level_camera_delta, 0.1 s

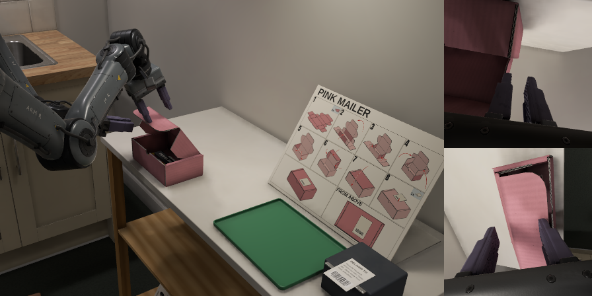R -159 539 1263, 30 93 22, -75 37 -54, 57. L -258 623 1348, 86 28 44, -45 0 89, 20. Base. Camera 726, 1 46 89, 100 -3 0

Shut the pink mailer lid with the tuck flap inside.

R500500500500500500501 L509503513494507512500 B500500500
